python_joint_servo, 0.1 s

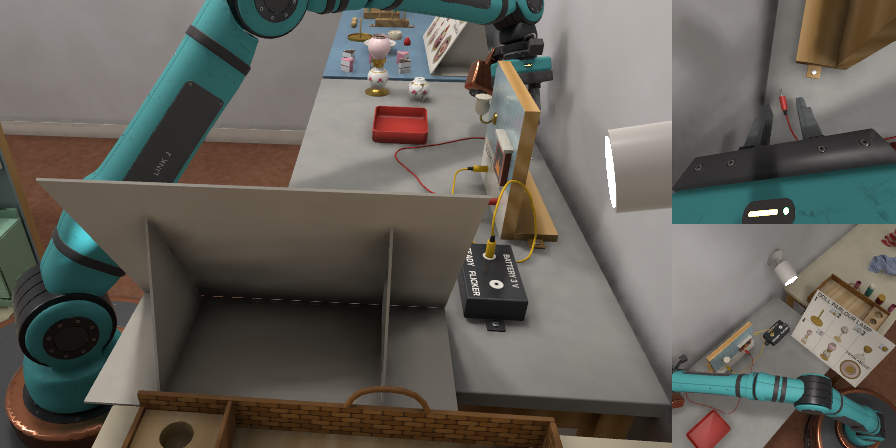R joints -35 35 68 -25 84 -72, 859 434 75, 15 -41 -90, -94 -35 0, 34. Camera 551 -657 515, -6 84 -54, 100 7 0
arm.servo_j([-0.603, 0.613, 1.182, -0.443, 1.469, -1.252])
arm.gripper.move(0.034)

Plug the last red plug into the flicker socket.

arm.servo_j([-0.602, 0.612, 1.192, -0.446, 1.455, -1.265])
